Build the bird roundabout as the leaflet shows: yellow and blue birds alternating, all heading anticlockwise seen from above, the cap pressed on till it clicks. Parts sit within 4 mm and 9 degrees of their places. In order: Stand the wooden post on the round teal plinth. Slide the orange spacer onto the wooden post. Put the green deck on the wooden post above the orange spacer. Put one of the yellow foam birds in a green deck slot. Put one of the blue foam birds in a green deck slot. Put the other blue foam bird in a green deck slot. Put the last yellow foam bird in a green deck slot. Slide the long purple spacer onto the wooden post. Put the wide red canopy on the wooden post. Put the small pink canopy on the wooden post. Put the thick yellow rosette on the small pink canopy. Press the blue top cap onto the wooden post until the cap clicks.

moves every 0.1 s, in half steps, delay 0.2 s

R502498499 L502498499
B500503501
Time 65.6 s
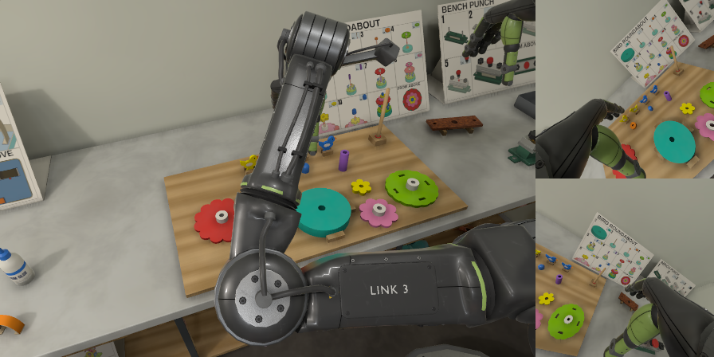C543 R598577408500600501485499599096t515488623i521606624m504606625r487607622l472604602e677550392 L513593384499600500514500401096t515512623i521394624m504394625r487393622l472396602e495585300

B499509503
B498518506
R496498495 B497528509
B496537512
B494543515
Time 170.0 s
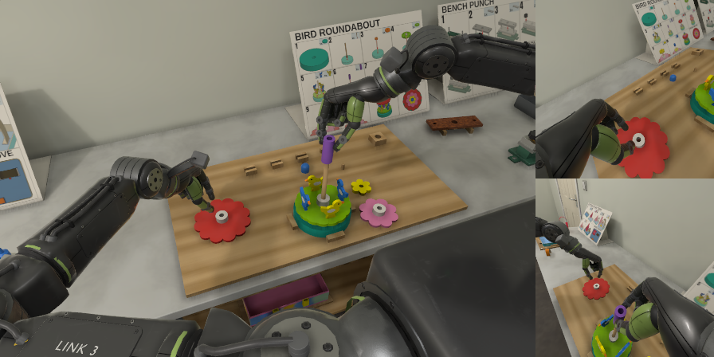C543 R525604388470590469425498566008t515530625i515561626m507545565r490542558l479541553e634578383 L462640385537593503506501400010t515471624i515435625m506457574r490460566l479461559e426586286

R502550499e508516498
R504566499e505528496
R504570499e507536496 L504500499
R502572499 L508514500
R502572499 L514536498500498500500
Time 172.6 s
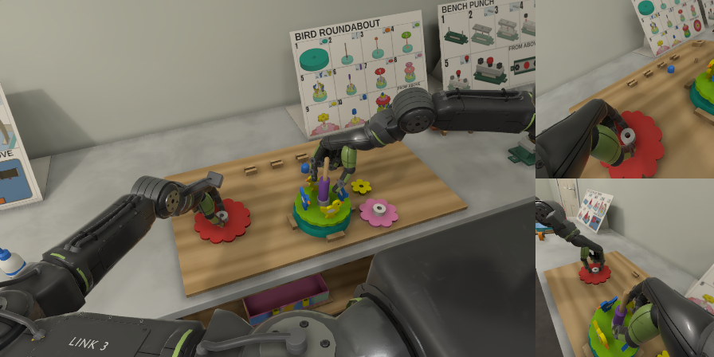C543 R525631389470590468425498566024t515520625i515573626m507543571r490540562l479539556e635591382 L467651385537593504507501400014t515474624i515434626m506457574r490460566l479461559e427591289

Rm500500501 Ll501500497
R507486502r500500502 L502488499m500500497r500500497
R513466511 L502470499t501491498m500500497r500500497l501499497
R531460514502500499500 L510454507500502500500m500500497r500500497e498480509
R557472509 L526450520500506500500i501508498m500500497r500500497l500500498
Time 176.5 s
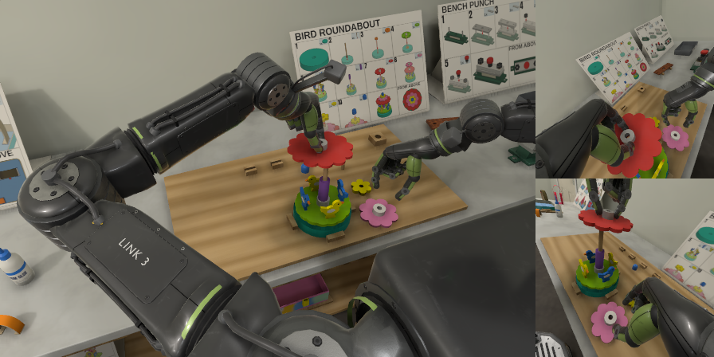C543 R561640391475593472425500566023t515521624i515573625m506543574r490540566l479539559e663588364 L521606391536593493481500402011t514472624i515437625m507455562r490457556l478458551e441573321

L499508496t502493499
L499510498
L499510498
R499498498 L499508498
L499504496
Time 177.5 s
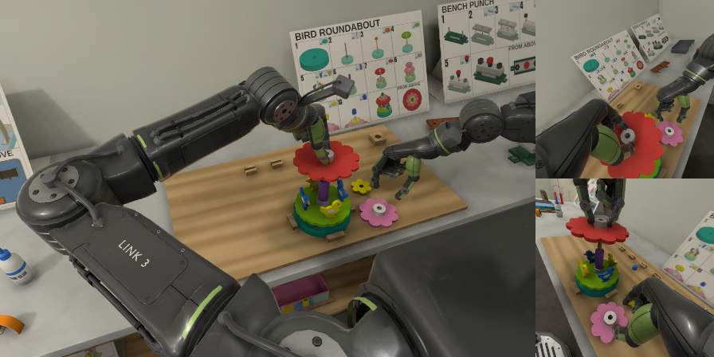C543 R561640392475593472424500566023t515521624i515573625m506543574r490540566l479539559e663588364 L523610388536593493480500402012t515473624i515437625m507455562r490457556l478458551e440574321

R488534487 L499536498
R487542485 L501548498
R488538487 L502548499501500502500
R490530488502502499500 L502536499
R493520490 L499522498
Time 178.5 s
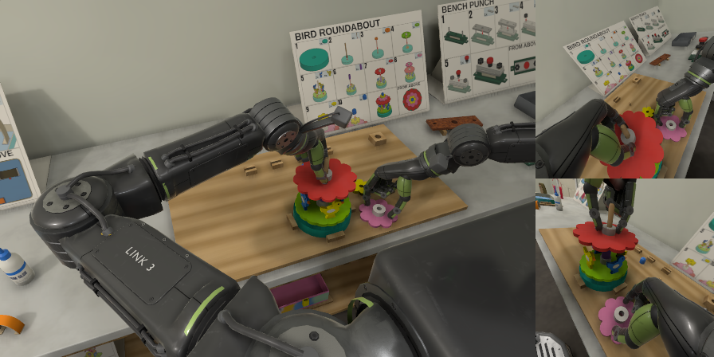C543 R557651388475593472425500566027t516518624i515576625m506543574r490540566l479539559e660593366 L524623388535593493480500402013t515474624i515436625m507455562r490457556l478458551e441581321

hold
R499498498
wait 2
Rt500504500i500495500 Lt500495499i501504499
Lt499500500i500501500
Rt500504500i500495500 Lt500502500i500498500
Rt500504500i500495500 Lt500504500i500496500
Rt500504500i500495500 Lt500506500i500493500m500500502r500501502l500501501
Rt499504500i500495500 Lt500506500i500493500m500501506r500504504l501503503
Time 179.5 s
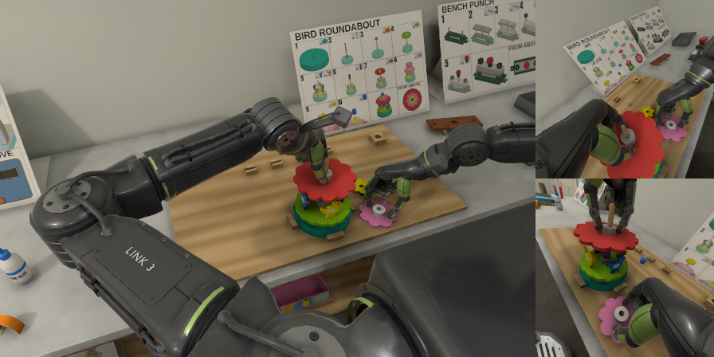C543 R557651388476593472425500566022t516520624i515572625m506543574r490540566l479539559e660593366 L524623388535593493480500402015t515475625i515435626m507455562r490457556l478458551e441581321

Rt499504500i500495500 Lr500501505l501502505
Rt499505500i500495500 Lt500503500i500497500m500500506r500501503l500501503
Rt499505500i499499500 Lm500500506r500500502l500500502
Rt500505500 Lt500501500r500500502l500500502
Rt500503500 Lt500497500i500502500r500500505l501500504
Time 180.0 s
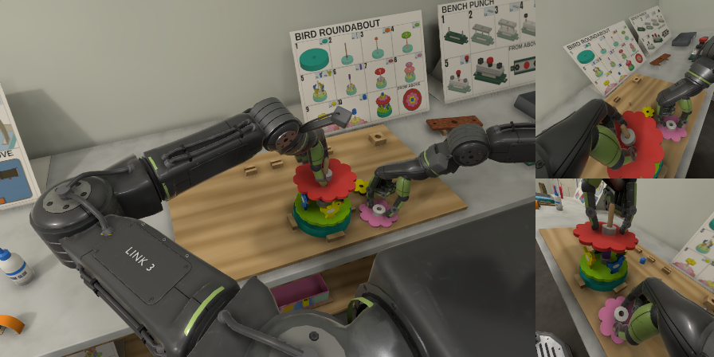C543 R557651388476593472425500566015t516525625i515566626m506543574r490540566l479539559e660593366 L524623388535593493480500402025t515481624i515427625m507456569r490459561l479461555e441581321

Rt500504499i501492499r500501499 Lt500493499i500506499m500500499r500500502l501500502
Rt500508498i502488497m500500497r500500497l500501498 Lt500494499i500505499m500500497r500500499l500499499
Rt500509498i502488497l501500497 Lt500496500i500504500r500500497l500500498
R499488498t500510498i502488497m500500497r500500497l501501497 L496486499t500502501i500497501m499500502r500500502l500500502
R499468498i501489497m500500497r500500497l501501498 L488466501m499500502r500500502l500500502
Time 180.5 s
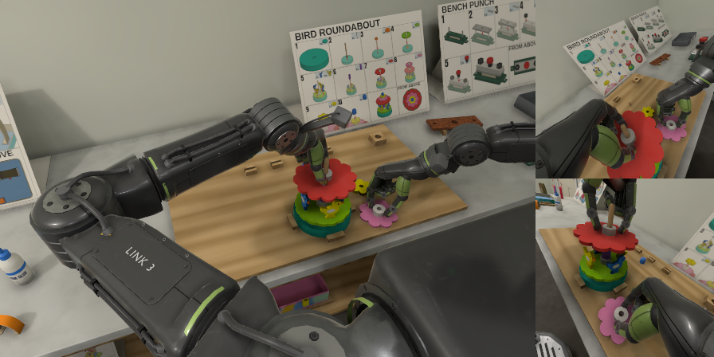C543 R557651388476593472425500566012t516527625i515565626m506543573r490540565l479539559e660593366 L524623388535593493480500402018t515477624i515431625m507456572r490459564l479461558e441581321

R494448510t500508498i501493498m500500497r500500497l500500498 L470460512501504502500m500500502r500500502
R485438529t500506499i500495499m500500497r500500497l500500498 L451476526501512504500t500501500m500500502r500500501l500500501
R476432548i501495499r499501499 L435498543504522507500e494500493
R471426560 L426518556507528509500e504510505
R468420563 L436534568507532510500
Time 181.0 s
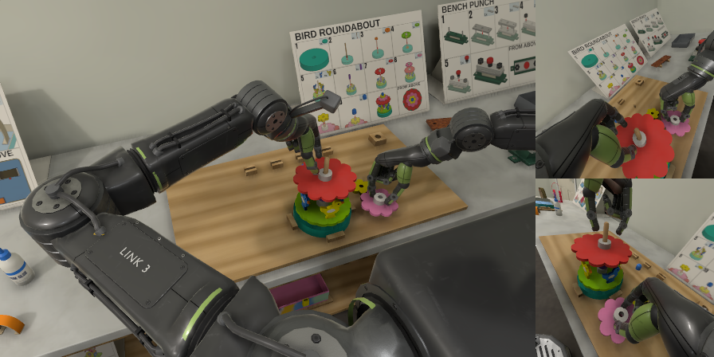C543 R556642391475593473425500566012t515527625i515563626m506544568r491540560l479540554e659590367 L518617391533594492476500403021t515478625i515428626m506457573r490459565l478461559e439578320

R466418564 L459550576508534512500
R455420546e444466538 L481560580508536512500
R436426518 L498564582508534512500
R421432493 L505560571507528510500
R414440474 L505548555507522509500
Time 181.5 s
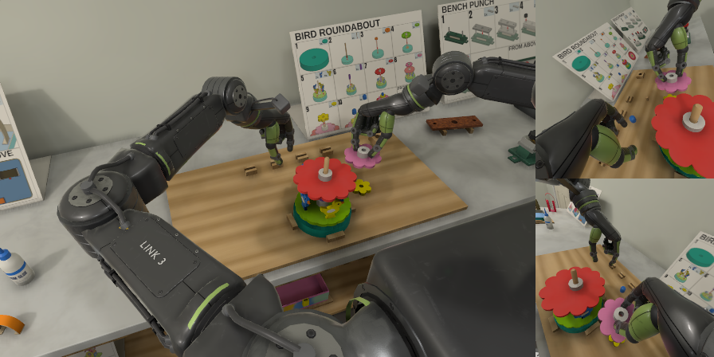C543 R546621407476593472425500566011t515527625i515563626m506543567r490541560l479540554e648584376 L503628411521597489449501414021t515479625i515428626m506457574r490459566l478461560e447585328

R423450470 L503528532506514507500
R439462474 L501510512503506503500
R460474482
R483488490
hold
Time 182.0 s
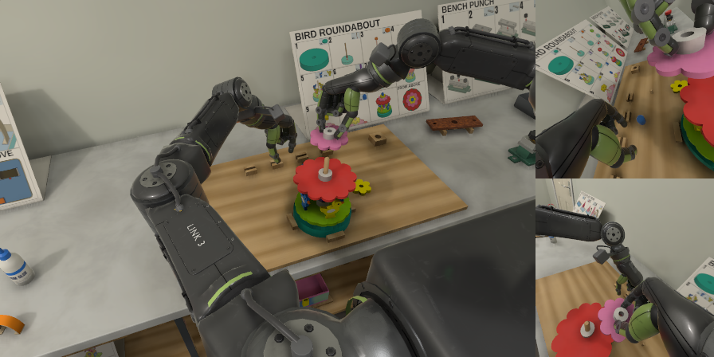C543 R526607403476593472425500566011t515527625i516563626m506543567r490541560l479540554e631577384 L504639424513599489434501425021t515479625i515428626m506457574r490459566l478461560e462591340

hold
hold
hold
hold
hold
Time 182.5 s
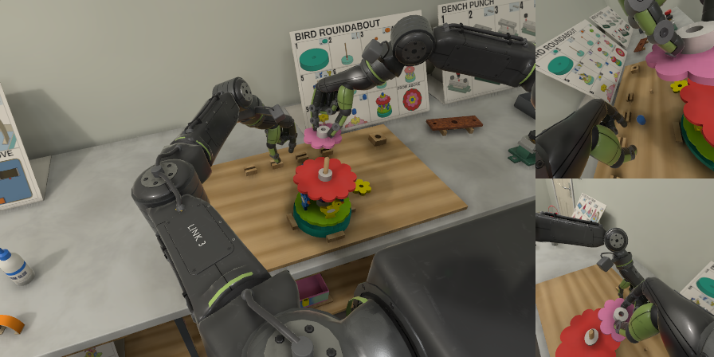C543 R524606402476593473425500566011t515528625i516563626m506543567r490541560l479540554e629576385 L504639424513599489434501425021t515479625i515428626m506457574r490459566l478461560e462591340

R502500470
R503502443499500498500
R502502433t501505499m500500501l500500501e508490498
R502502441499500498500
R500504465
R501510487498500499500
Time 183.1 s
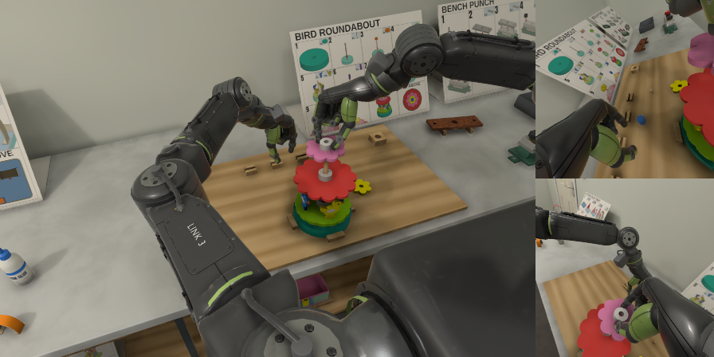C543 R524606391476593473425500566010t515528625i516563626m506543568r490541560l478540554e630575384 L504639424513599490434501425021t515479625i515428626m506457574r490459566l478461560e462590340

R499510498
R499510498
R499508498
R501508498
R501506498
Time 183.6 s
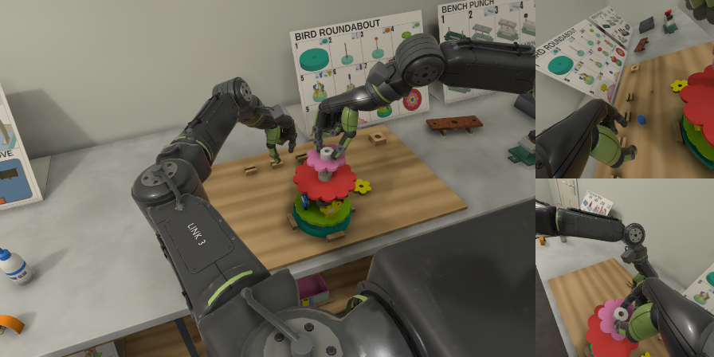C543 R524609389477593472425502566010t516528625i516563626m506543568r490541560l478540555e631576384 L504639424513599489434501425021t515479625i515428626m506457574r490459566l478461560e462590340

hold
hold
hold
R499518496
R499538496
R499538498
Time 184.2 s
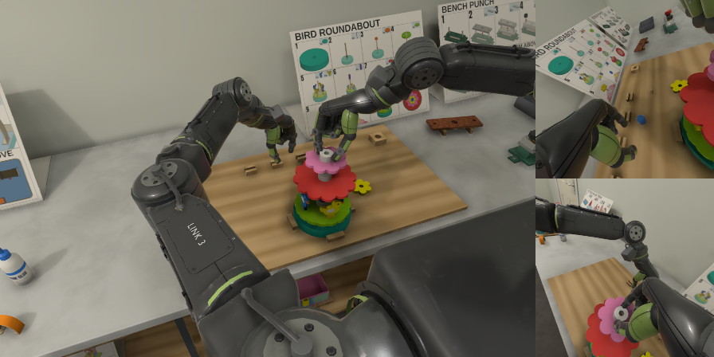C543 R525610389477593472425502566010t516528625i516563626m506543568r490541560l478540555e631576384 L504639424513599489434501425021t515479625i515428626m506457574r490459566l478461560e462590340

R499526498
R499512498
R501502498
hold
Rt500507498i500494498m500501499
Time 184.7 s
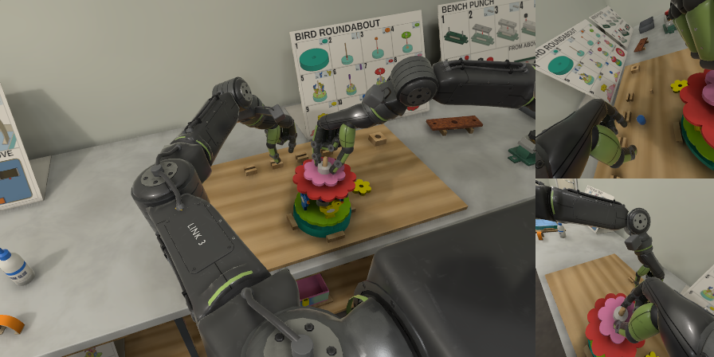C543 R524618389477593471425502566011t516527625i516563626m506543568r490541560l478540555e631581384 L504639424513599489434501425021t515479625i515428626m506457574r490459566l478461560e462590340

R499500498t501508498i501493498r500501499l501500499
Rt501507498i501494498
Rt500502500i500498500m500499500l500501500
Rt500499500i500501500m500499501r500499501l500500501
Rt500497500i500503500
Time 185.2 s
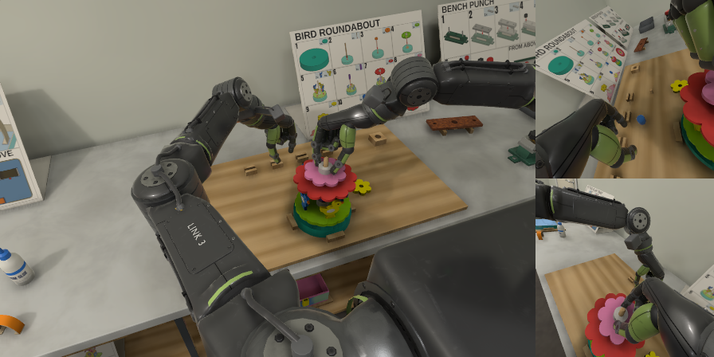C543 R524618389477593472425502566013t516527625i516564626m506544567r490541560l479540554e631581384 L504639424513599489434501425021t515479625i515428626m506457574r490459566l478461560e462590340

Rt500495500i500505500
Rt500488499i500514499m500500502r500500502l500500502
Rt499488499i500515499m500501503r500500503l501499503
Rt498490499i499513499m500500505r500501503
R499496498r500500502l501499502
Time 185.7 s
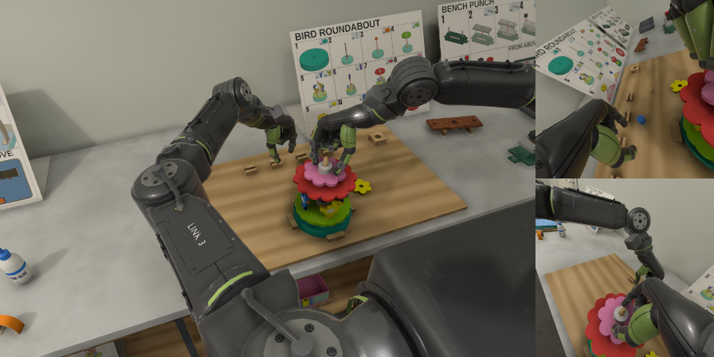C543 R524618389477593472425502566026t516518624i516573625m506543569r490540562l478540556e631581384 L504639424513599490434501425021t515479625i515428626m506457574r490459566l478461560e462590340

R505478505t499501500i499500500m500500503r500500503l500500502
R511462511t500508500i500495500m500500501r500499501l500500501
R518464514502510499500t501513500i501490500m500500497r500500498l500501498
R525478516501518498500t500503501i500497501m500500501r500500501l500500501e517480493 Le503500503
R531494516501526498500t500501500i500498500m500500501r500500501l500500501
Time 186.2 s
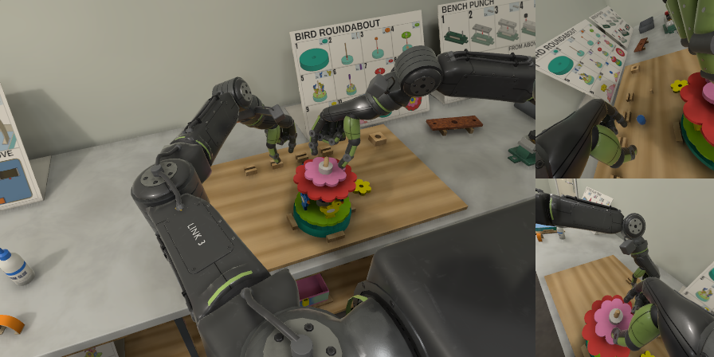C543 R526614390477593472426502567029t515517624i515578625m506543574r490540565l479539559e632579384 L504639424513599489434501425021t515479625i515428626m506457574r490459566l478461560e462590340

R535506515501534498500t500496500i500502500r500500502
R535512515501536498500i500501500
R535514515501536496500
R535514515501536496500
R533514516501536498500
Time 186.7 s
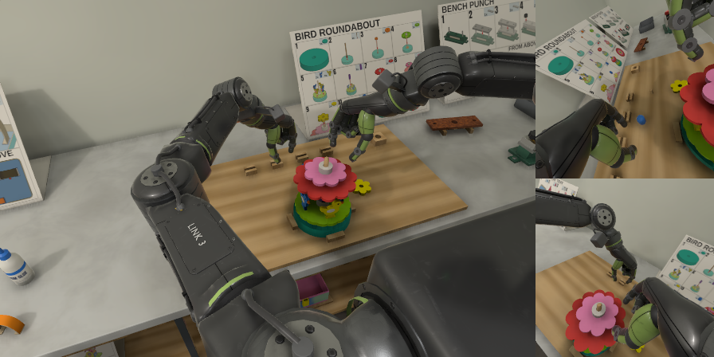C543 R535614396472594481448502585027t515518624i515576625m506543574r490540566l478539559e638576381 L504639424513599490434501425021t515479625i515428626m506457574r490459566l478461560e462590340

R533516516501534496500
R533516514501534496500
R530520512501536496500e498500501
R525526509501536496500e493502504
R519530507501536498500
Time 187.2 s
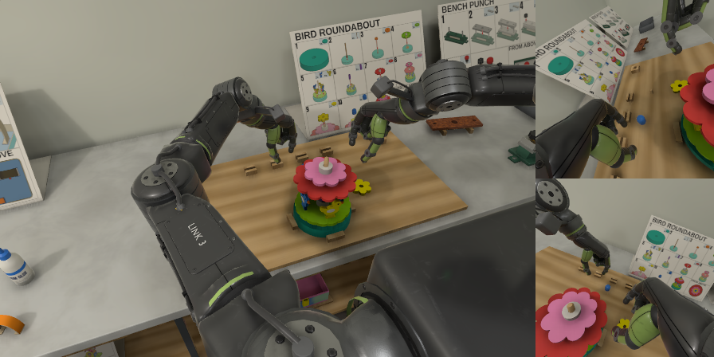C543 R544619401470595491479502598028t515517624i515576625m506543574r490540566l478539559e642578380 L504639424513599489434501425021t515479625i515428626m506457574r490459566l478461560e462590340

R516534504501536498500
R514536504503536495500
R514538504501534496500
R514538504501534496500
R514538504501536496500
